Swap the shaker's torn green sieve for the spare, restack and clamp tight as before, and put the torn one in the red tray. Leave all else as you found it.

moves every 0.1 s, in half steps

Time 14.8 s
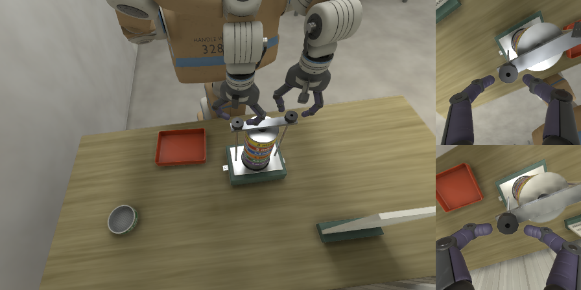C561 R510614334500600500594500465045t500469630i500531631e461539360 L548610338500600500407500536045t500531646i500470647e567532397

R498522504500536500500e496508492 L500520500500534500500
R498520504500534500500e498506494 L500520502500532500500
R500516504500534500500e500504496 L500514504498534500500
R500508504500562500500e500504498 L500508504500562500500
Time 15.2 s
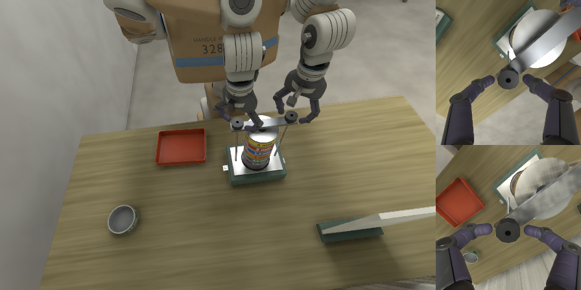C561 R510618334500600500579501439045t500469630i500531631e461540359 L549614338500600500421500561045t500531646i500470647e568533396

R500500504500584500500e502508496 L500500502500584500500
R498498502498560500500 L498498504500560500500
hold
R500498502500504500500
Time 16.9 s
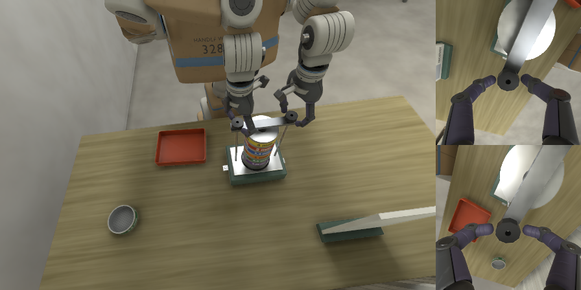C561 R510618333500600500553500415038t500472630i500527631e461541358 L548614338500600500447500585036t500526646i500474647e566532397

Ri500495500 Lt500497500i500504499
R500498502t500500499i500496498 Lt500494498i500509497
Rt500506496i500487493 Lt500483494i500523491
Rt500513493i500478487 Lt500474489i500536482
R498498504500492500500t500515492i500477485 L500498502498492500500t500473488i500539480
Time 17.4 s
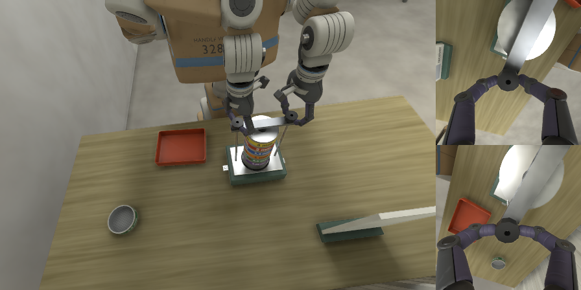C561 R510618333500600500553500415028t500476629i500521630e461541358 L548615338500600501447500585028t500522645i500478646e566532397

R498498504500452498500t500516493i500476487 L500496502498452500500
R500496504500410498500t500515494i500477488 L500496502500410500500
R498496502500390500500t500514494i500478489 L500496502500390500500i500537481
R498496502500390500500t500513494i500479489e506482520 L500496502500390500500e510524478
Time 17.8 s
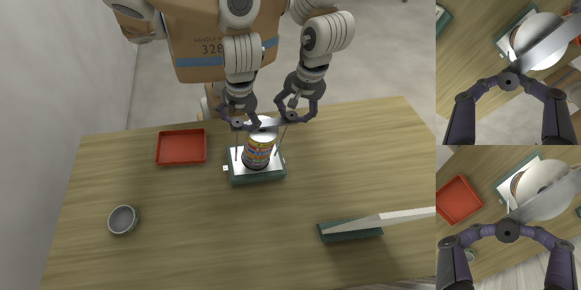C561 R510619333500600500585500448027t500477629i500520630e460539360 L548615338500600500415500552026t500522645i500479646e568534395

R498496502498390500500t500512495i500481490 L500496502500390500500t500475489i500536482
R498498502498390500500t500511495i500482491 L500496502500390500500
R498498502500386500500t500510496i500483492 L500496502500386500500
R498498500500388500500 L500496502500388498500
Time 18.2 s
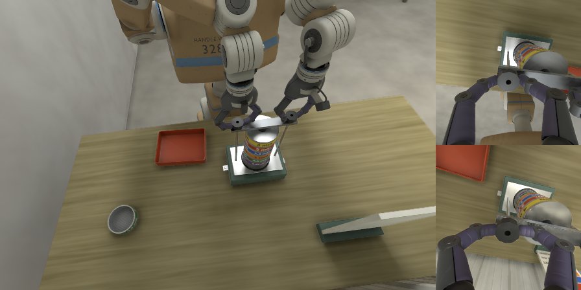C561 R510618334500600500592500539027t500477629i500520630e461535364 L548615338499600500408499461026t500522645i500479646e570538391

R498498500500386500500t500509496i500484492 L500496502500388498500
R498498500500388500500e506498506 L500496502500388500500e498506496
R500498500500388500500i500485493e504504498 L500496502500388500500e496498502
R500498500500388500500e502504496 L500496504500388498500i500535483e494500500
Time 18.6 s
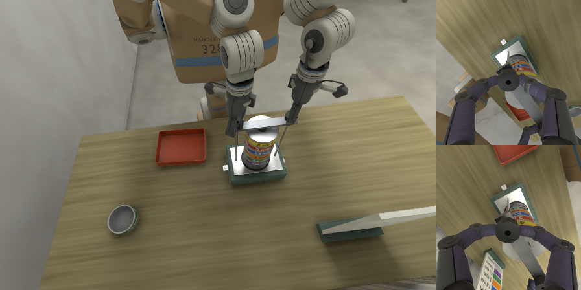C561 R510618334500600500531500595027t500477629i500521630e461533366 L548615338500600500469500405026t500522645i500479646e570540390

R500498500500388500500 L500496504500388498500e494502498
R500498500500390500500e502504498 L500496502500390500500e496500500
R500498500500390500500i500483492 L500496504500390500500e496502500
R502498500500386498500e502506496 L500496504500386500500e498502498
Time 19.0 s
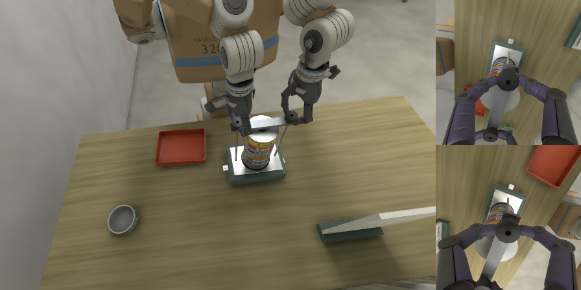C561 R510618334500600500459500591027t500477629i500521630e461533367 L548614338500600500541500409026t500522645i500478646e570540390

R502496500500386498500e502506494 L500496504500386500500t500476490e498502498
R502496500500386500500e504506494 L500496504500386500500i500534483e496502498
R502498502498388500500e504506496 L500496504500386500500e496502498
R502498502500386500500e504504498 L500496504500386500500e496502500
